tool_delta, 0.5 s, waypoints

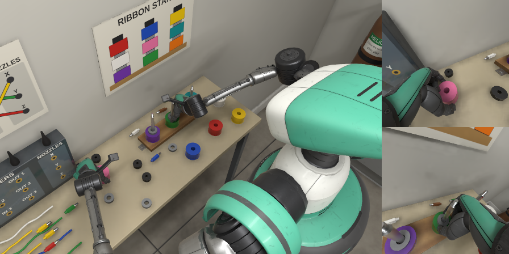R -3 1012 821, -34 94 0, 1 0 100, 18, tips 15 23 125, 15 68 126, 7 44 68, -10 42 60, -21 41 54. L -244 1051 576, 26 93 26, 71 0 -71, 40, tips 15 -9 124, 15 -84 125, 6 -43 74, -10 -40 65, -21 -39 59. Base. Camera 1081, 5 80 60, 100 -7 0

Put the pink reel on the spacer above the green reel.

R499500500500500500502t500499500i500501500m500500500r500500500l500500500 L501500500500500500492t500495500i500507500m500500501r500500500l500500501 B500500500
